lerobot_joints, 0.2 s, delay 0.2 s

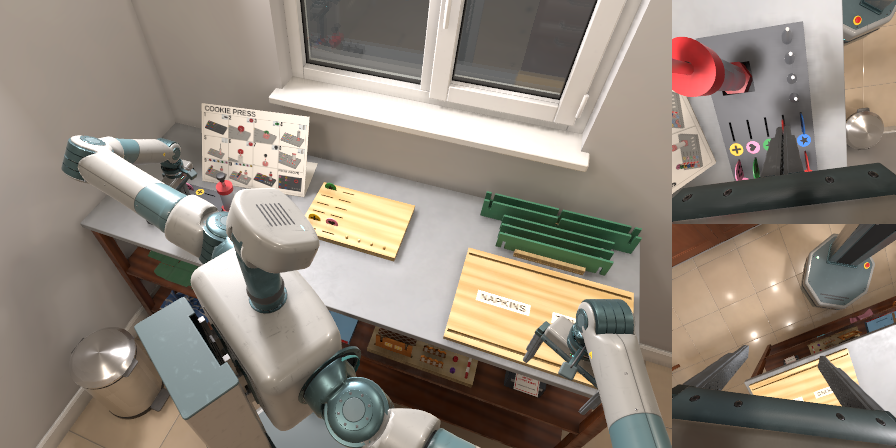R joints 106 71 -93 122 -79 98 -129, 469 -392 334, 0 0 -100, 0 100 0, 128. L joints 67 116 -108 91 -79 52 -89, 131 804 87, -1 0 -100, -85 -52 0, 1. Torso joints 722. Base. Camera -101 -451 1330, 36 53 -77, 80 -60 -4
{"right_j1.pos": 105.5, "right_j2.pos": 70.9, "right_j3.pos": -92.5, "right_j4.pos": 121.6, "right_j5.pos": -79.2, "right_j6.pos": 97.6, "right_j7.pos": -128.6, "right_grip.pos": 100, "left_j1.pos": 67.0, "left_j2.pos": 116.2, "left_j3.pos": -108.1, "left_j4.pos": 91.3, "left_j5.pos": -78.9, "left_j6.pos": 51.6, "left_j7.pos": -89.0, "left_grip.pos": 1, "t1.pos": 722.2, "forward.pos": 0.0, "left.pos": 0.0, "turn_left.pos": 0.0}

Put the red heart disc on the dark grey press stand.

{"right_j1.pos": 105.5, "right_j2.pos": 70.9, "right_j3.pos": -92.5, "right_j4.pos": 121.7, "right_j5.pos": -79.2, "right_j6.pos": 97.6, "right_j7.pos": -128.6, "right_grip.pos": 100, "left_j1.pos": 66.8, "left_j2.pos": 115.5, "left_j3.pos": -109.7, "left_j4.pos": 91.2, "left_j5.pos": -79.8, "left_j6.pos": 49.5, "left_j7.pos": -88.1, "left_grip.pos": 0, "t1.pos": 722.2, "forward.pos": -0.1, "left.pos": 0.2, "turn_left.pos": 0.0}
